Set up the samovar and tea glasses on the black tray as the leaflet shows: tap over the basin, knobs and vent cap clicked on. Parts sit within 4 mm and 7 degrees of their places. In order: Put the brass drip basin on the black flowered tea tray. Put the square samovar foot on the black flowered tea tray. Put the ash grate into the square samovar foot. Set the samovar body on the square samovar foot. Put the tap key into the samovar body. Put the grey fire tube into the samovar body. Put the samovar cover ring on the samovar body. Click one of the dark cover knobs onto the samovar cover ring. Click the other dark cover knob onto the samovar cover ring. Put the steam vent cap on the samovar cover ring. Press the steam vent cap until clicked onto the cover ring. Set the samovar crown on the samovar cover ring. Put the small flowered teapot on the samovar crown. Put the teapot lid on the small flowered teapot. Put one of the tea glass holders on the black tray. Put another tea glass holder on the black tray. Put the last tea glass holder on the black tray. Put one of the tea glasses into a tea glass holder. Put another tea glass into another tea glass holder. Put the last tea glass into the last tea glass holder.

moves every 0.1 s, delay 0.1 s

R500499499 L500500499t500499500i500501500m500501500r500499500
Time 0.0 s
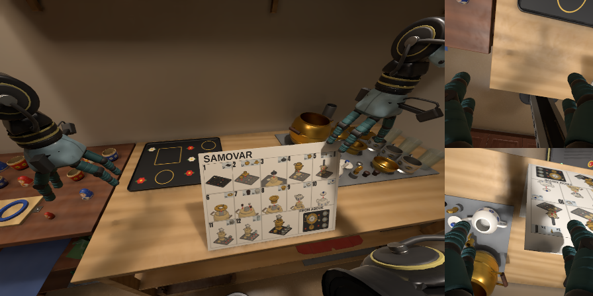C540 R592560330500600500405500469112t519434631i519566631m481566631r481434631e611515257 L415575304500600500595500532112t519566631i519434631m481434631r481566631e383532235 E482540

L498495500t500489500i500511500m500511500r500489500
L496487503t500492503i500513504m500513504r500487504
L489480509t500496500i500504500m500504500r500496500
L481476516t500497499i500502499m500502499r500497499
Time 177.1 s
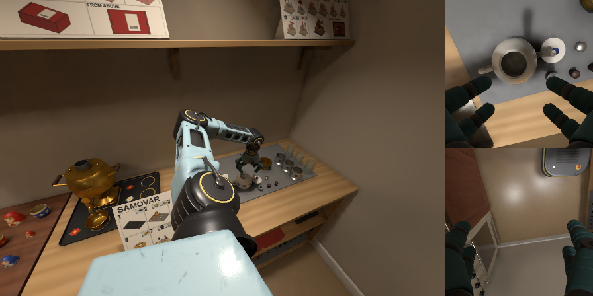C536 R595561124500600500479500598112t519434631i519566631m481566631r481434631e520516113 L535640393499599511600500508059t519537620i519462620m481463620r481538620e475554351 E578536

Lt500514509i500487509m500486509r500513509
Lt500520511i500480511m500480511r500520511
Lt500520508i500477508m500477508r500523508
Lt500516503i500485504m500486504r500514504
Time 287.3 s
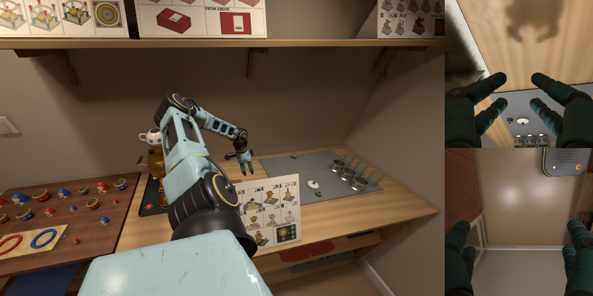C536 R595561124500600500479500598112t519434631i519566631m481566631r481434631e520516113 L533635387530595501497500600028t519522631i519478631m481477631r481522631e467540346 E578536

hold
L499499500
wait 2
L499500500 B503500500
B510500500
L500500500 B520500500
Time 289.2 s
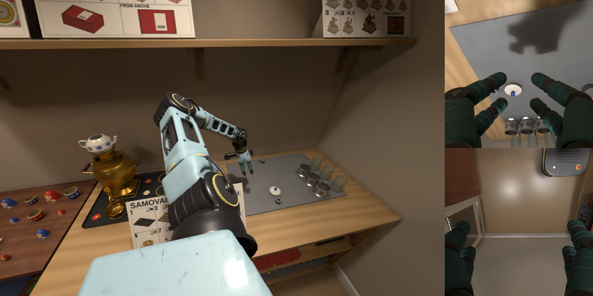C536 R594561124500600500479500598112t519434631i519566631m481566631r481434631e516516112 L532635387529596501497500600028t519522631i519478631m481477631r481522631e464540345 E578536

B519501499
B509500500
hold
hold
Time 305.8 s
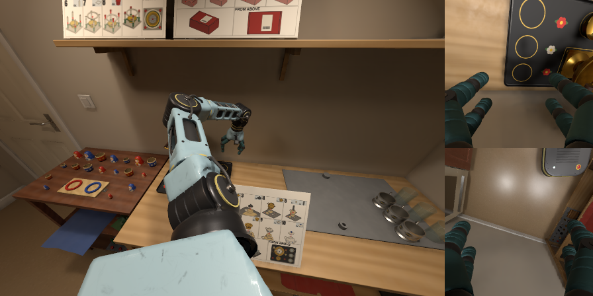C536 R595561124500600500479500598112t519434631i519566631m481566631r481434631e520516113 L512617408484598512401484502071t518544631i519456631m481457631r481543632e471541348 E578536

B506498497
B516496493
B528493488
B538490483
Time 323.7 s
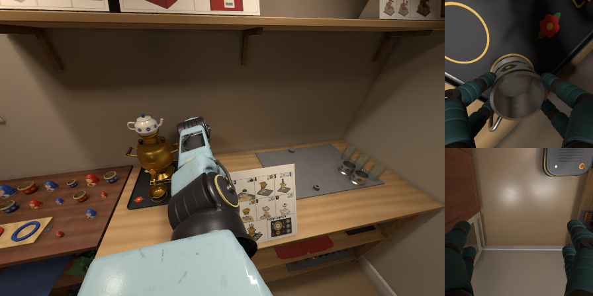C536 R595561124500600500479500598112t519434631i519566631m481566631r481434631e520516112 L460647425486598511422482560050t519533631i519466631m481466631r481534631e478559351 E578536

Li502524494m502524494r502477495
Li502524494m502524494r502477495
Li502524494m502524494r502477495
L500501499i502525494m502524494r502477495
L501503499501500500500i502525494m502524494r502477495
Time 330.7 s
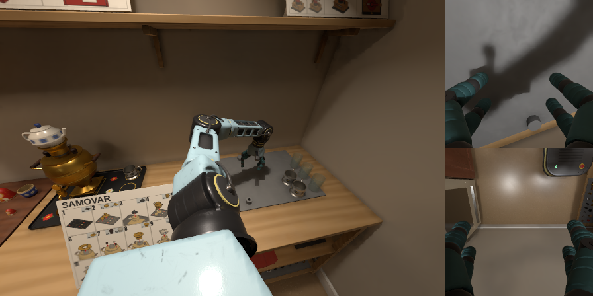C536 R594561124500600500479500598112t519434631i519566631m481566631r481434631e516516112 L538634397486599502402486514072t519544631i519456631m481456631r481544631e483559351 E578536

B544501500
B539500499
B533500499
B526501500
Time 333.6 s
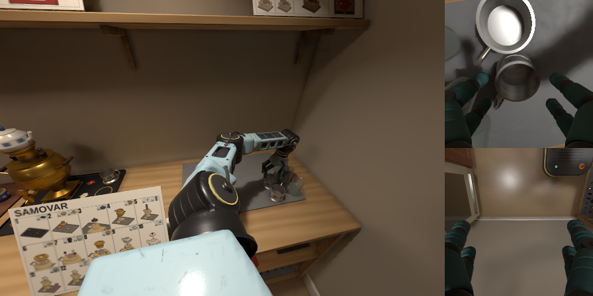C536 R594561124500600500479500598112t519434631i519566631m481566631r481434631e519516113 L566641385488599499401488497072t519544631i519456631m481456631r481544631e506573349 E578536

L499518499
L498511500
hold
hold
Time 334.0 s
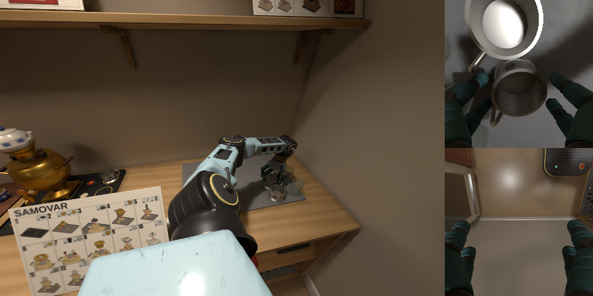C536 R594561124500600500479500598112t519434631i519566631m481566631r481434631e519516113 L565648385488599499401488497072t519544631i519456631m481456631r481544631e507576348 E578536

Lt500493500i500506500m500506500r500494500
Lt500487500i500512500m500512500r500488500
Lt500487500i500512500m500512500
Lt500493500i500512500m500512500r500488500
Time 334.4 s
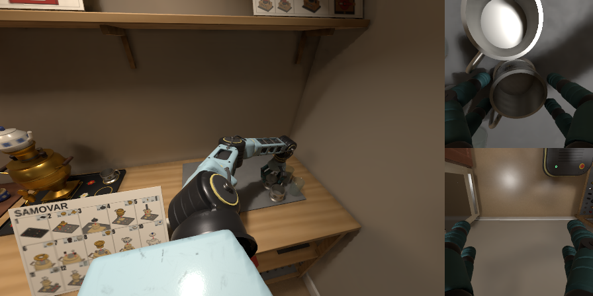C536 R594561124500600500479500598112t519434631i519566631m481566631r481434631e519516113 L565649385488599500401488497062t519538631i519460631m481460631r481540631e507576348 E578536

Lt500498500i500504500m500503500r500497500
Lt500492499i500514498m500513498r500488498
Lt500485497i500523495m500522495r500478495
Lt500483496i500525494m500525494r500476494
L500498499
L500491499i500525494
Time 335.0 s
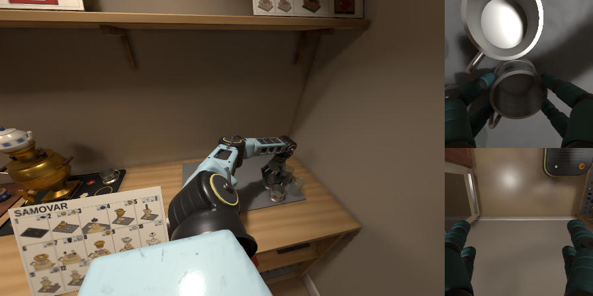C536 R594561124500600500479500598112t519434631i519566631m481566631r481434631e519516113 L565649385488599500401488497050t519532631i519466631m481466631r481533631e507576348 E578536

L500483499t499486497
L499477500
L498475500
L499481499
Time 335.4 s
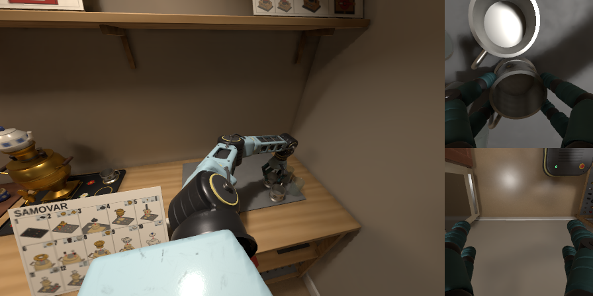C536 R594561124500600500479500598112t519434631i519566631m481566631r481434631e519516112 L565646385488599500401488497050t519532630i519466631m481466631r481533631e506574349 E578536

hold
hold
hold
hold
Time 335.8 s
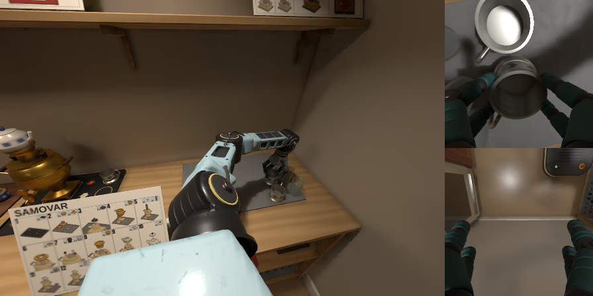C536 R594561124500600500479500598112t519434631i519566631m481566631r481434631e519516113 L566640385488599500401488497050t519532630i519466631m481466631r481533631e505573350 E578536

hold
L497490499500501500500
L493482500500503500500
L477482502500507500500
L460488504500511500500
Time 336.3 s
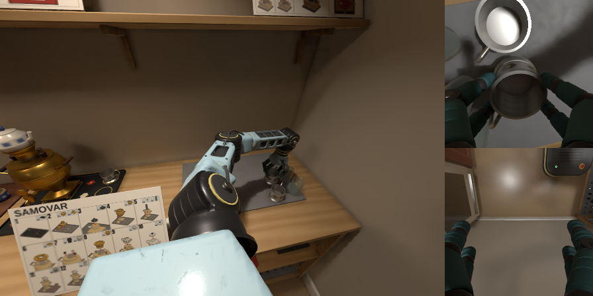C536 R594561124500600500479500598112t519434631i519566631m481566631r481434631e519516112 L565639385488599500401488498050t519532630i519466631m481466631r481533631e504572350 E578536

L444495505500512500500
L436500506500512500500
L433502506500511500500
L432503506499510500500
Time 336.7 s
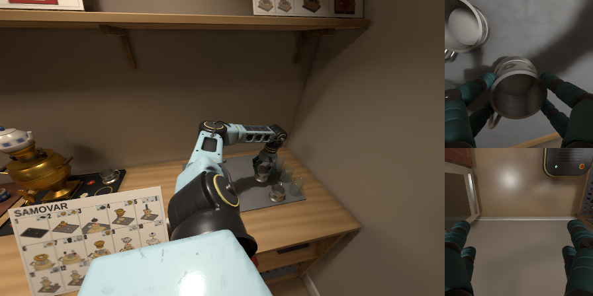C536 R594561124500600500479500598112t519434631i519566631m481566631r481434631e519516112 L549635387488599502401488511050t519532630i519466631m481466631r481533631e489562352 E578536

L432503506499510500500
L432503506499510500500e469461489
L432501507499509500500
L432500508500509500500
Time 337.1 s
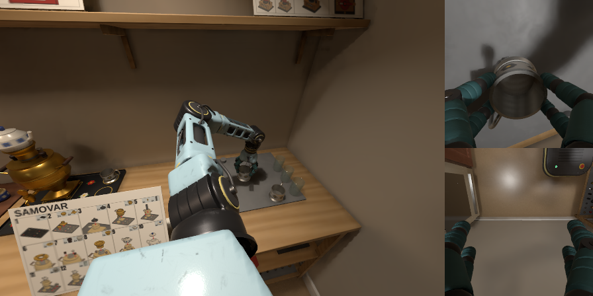C536 R595561124500600500479500598112t519434631i519566631m481566631r481434631e520516113 L527637389489599503404489524050t519532630i519466631m481466631r481533631e476546350 E578536

L431499508500509500500
L432498508500510501500
L432497508500510501500
L433497508500510501500
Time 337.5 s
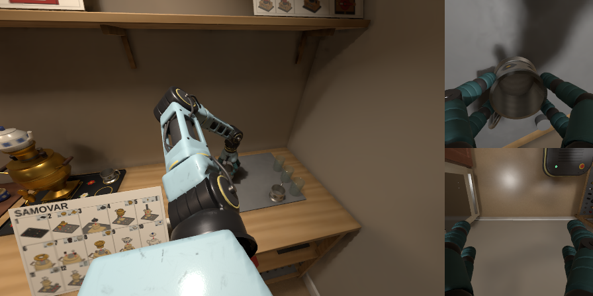C536 R595561124500600500479500598112t519434631i519566631m481566631r481434631e520516112 L507638391490599504406489533050t519532630i519466631m481466631r481533631e468536345 E578536

L433498508500510500500e477492485
L433499508500510500500
L433500508500510500500
L435501508500510501500
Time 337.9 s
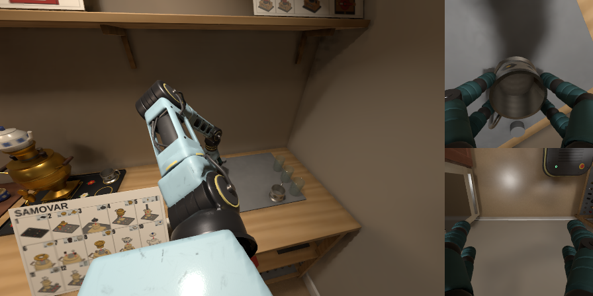C536 R595561124500600500479500598112t519434631i519566631m481566631r481434631e520516113 L481637395491599506412489546050t519532630i519466631m481466631r481533631e460532340 E578536

L442503507500510501500
L453505506500509501500
L470504503500507501500
L486502501
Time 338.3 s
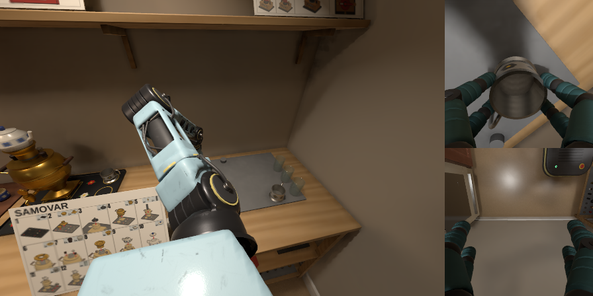C536 R595561124500600500479500598112t519434631i519566631m481566631r481434631e520516113 L463638397491599506417489555050t519532630i519466631m481466631r481533631e455534337 E578536

hold
hold
hold
hold
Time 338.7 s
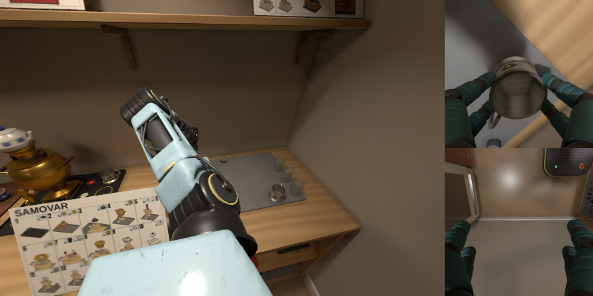C536 R595561124500600500479500598112t519434631i519566631m481566631r481434631e520516112 L457639398491599507420489558050t519532630i519466631m481466631r481533631e454535336 E578536

hold
hold
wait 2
B497500502
B488499506
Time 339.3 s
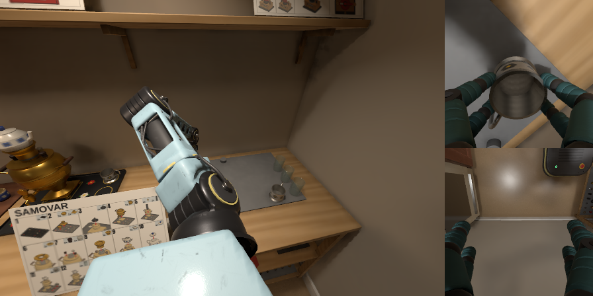C536 R595561124500600500479500598112t519434631i519566631m481566631r481434631e520516112 L457639398491599507420489558050t519532630i519466631m481466631r481533631e454535336 E578536

B474498512
B462497518
B452496524
B445496527
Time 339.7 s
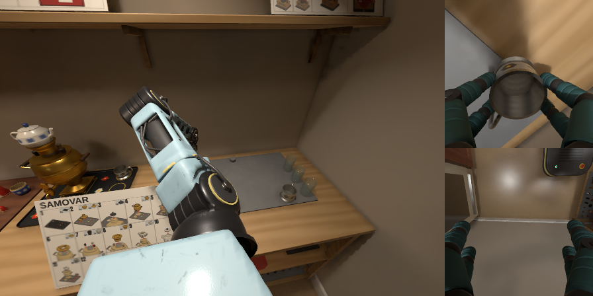C536 R594561123500600500479500598112t519434631i519566631m481566631r481434631e519516112 L456639397491599507420489558050t519532630i519466631m481466631r481533631e456535337 E578536

B442496528
B443495528
B447495526
B455496523
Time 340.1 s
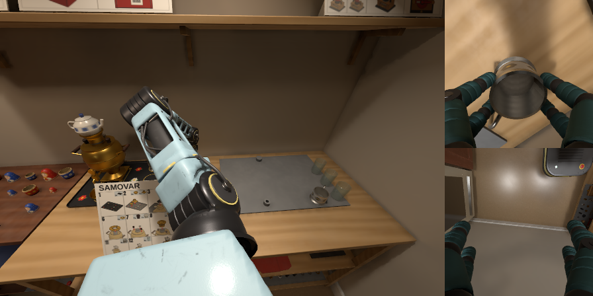C536 R595561124500600500479500598112t519434631i519566631m481566631r481434631e523516113 L458639398491599507420489558050t519532630i519466631m481466631r481533631e459535337 E578536

B465497518
B476499512
B489500505
L504500501
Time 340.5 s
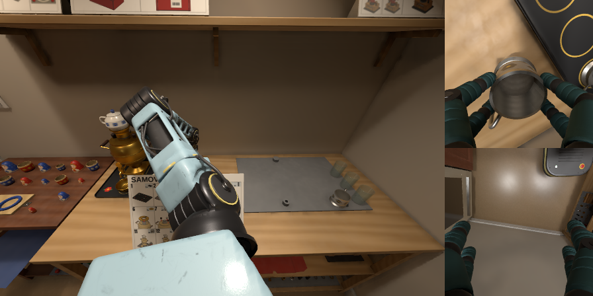C536 R595561124500600500479500598112t519434631i519566631m481566631r481434631e522516113 L458639398491599507419489558050t519532630i519466631m481466631r481533631e457535337 E578536

hold
hold
hold
hold
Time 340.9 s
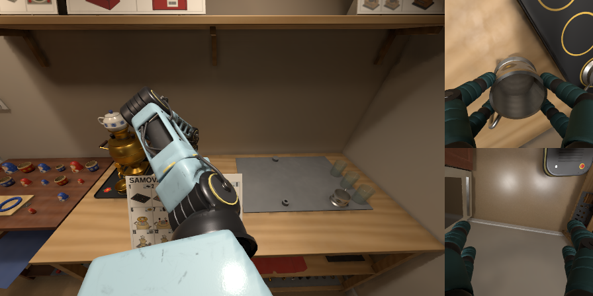C536 R595561124500600500479500598112t519434631i519566631m481566631r481434631e519516112 L457639398491599507420489558050t519532630i519466631m481466631r481533631e453535336 E578536

hold
hold
hold
hold
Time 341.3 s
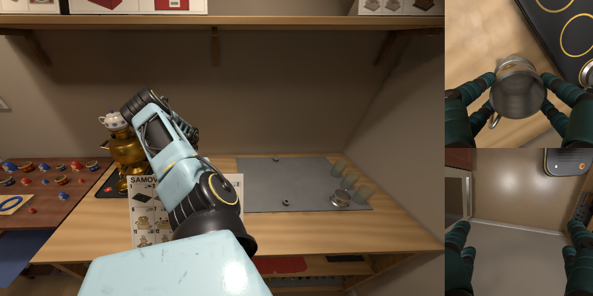C536 R595561124500600500479500598112t519434631i519566631m481566631r481434631e520516113 L458639398491599507420489558050t519532630i519466631m481466631r481533631e454535336 E578536

hold
hold
L492494500500501500500
L484491502500503500500
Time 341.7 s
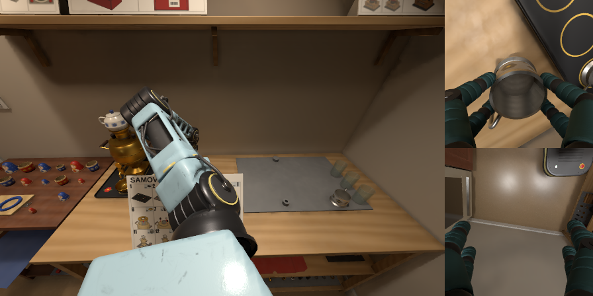C536 R595561124500600500479500598112t519434631i519566631m481566631r481434631e520516113 L457639398491599507420489558050t519532630i519466631m481466631r481533631e454535336 E578536

L469492505500505500500
L456498507500508500500
L445505509500509500500
L441510510500510500500
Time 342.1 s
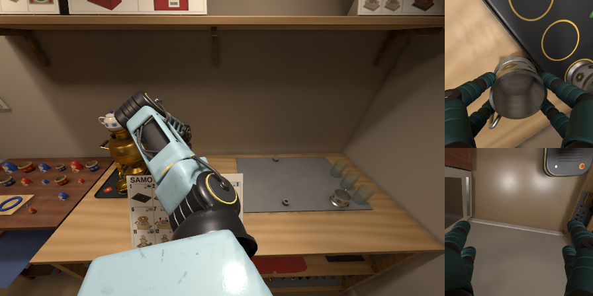C536 R595561124500600500479500598112t519434631i519566631m481566631r481434631e520516113 L446637400492599507424489564050t519532630i519466631m481466631r481533631e451536335 E578536

L442514510500509500500
L446517510501509500500e492542500
L458519508501507500500
L471519505501505501500
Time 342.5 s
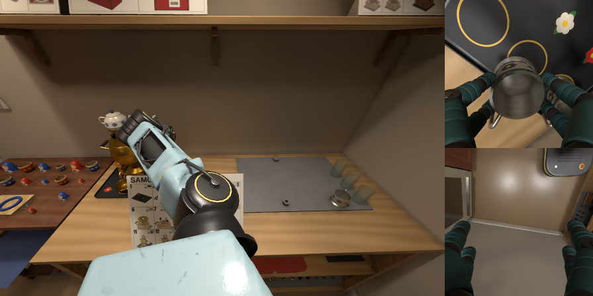C536 R595561124500600500479500598112t519434631i519566631m481566631r481434631e520516112 L429642403494600507430490571050t519532630i519466631m481466631r481533631e447548334 E578536

L484513503
hold
L499501500500501501500i501525493m501524494r501478495
hold
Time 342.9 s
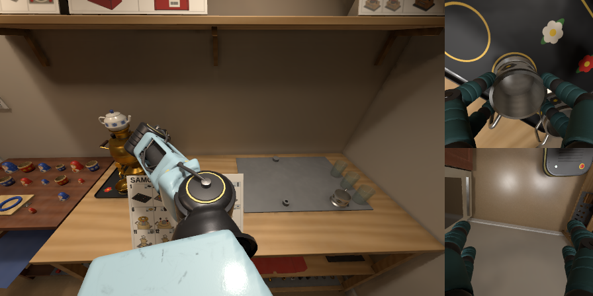C536 R595561124500600500479500598112t519434631i519566631m481566631r481434631e520516112 L422647404494599508433490574050t519532630i519466631m481466631r481533631e448558335 E578536

L500499499
hold
hold
L501502500
L501505500
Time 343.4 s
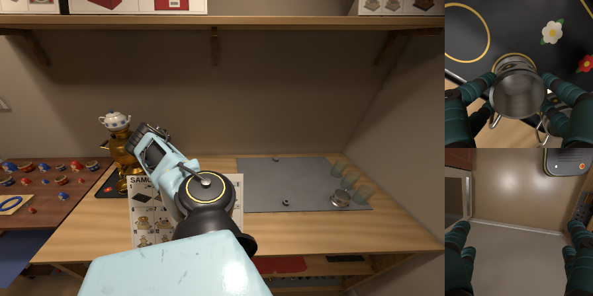C536 R595561124500600500479500598112t519434631i519566631m481566631r481434631e520516112 L422647404493599508434490574050t519532630i519466631m481466631r481533631e448558335 E578536

L501507500
L501508499
hold
hold
